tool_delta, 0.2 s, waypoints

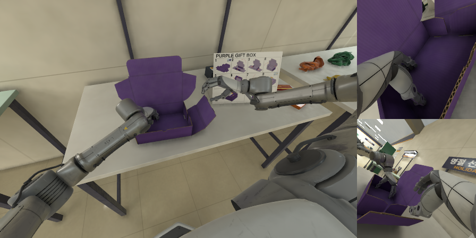R 148 415 565, -68 72 15, -70 -70 15, 47, tips 14 19 133, 25 83 136, 6 83 135, -12 84 131. L -145 571 507, 0 100 2, -31 2 -95, 97, tips 9 5 134, 25 -107 135, 7 -108 135, -12 -108 132. Base. Head -27 46. Camera 1388, 0 72 70, 100 0 0

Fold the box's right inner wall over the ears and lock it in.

R477440487492498502501t500500500i500500500m500500500r500500500 L500501516500501500485t502487502i500500500m501496501r500500500 B500500500 E501500
